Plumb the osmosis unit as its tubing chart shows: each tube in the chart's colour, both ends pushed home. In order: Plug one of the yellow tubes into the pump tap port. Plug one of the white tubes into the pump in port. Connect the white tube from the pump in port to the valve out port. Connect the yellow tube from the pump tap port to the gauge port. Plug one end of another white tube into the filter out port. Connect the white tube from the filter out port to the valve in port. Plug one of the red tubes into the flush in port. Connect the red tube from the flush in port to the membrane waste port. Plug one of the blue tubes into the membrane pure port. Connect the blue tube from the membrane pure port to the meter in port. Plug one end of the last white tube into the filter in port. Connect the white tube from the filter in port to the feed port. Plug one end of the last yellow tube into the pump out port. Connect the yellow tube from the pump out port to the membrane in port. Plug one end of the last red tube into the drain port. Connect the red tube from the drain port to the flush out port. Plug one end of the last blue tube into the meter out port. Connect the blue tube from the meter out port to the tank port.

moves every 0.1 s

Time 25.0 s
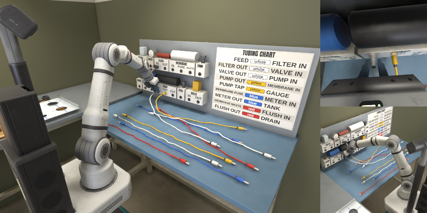C524 R494610569535585540576499435022e444530463

R498497497500501500500
R494492492500502500500
R493488486500503500500
R496487479500505500500
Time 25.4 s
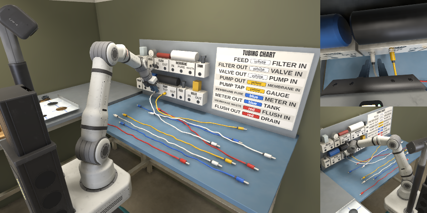C524 R492608566536585539575499434022e442528459

R502488471500508500500
R509492462500512500500
R518497454501515500500
R525501448501517500500
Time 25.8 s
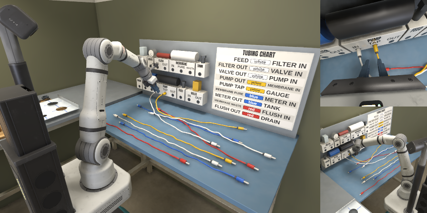C524 R496604550542584533562500422022e440523448

R528504445500519499500
R530506445500519499500
R531508445500519499500
R531508445500520499500
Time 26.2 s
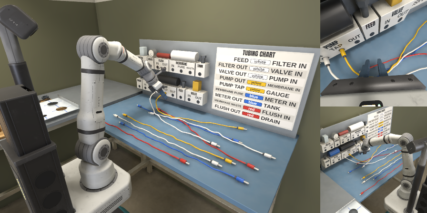C524 R509606526551583521538500408022e439521438

R531508445500520499500
R531509444500519499500
R531509444500519499500
R531508445500520499500
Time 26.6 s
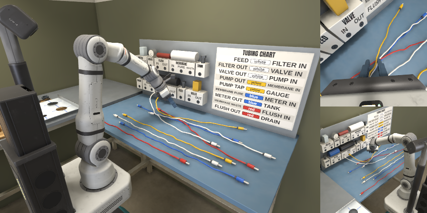C524 R522610502556583507510501401022e439520433

R532508445499520499500
R532509445499519499500
R531509445499519499500
R531508445499520498500
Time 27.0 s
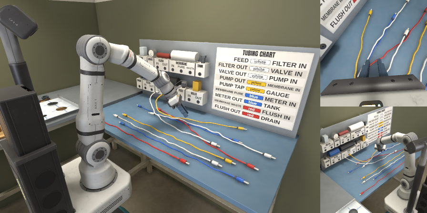C524 R536614478556582490482501402022e442520431

R532507444499520498500
R532505444499519499500
R530504447499519499500
R528504451499519499500
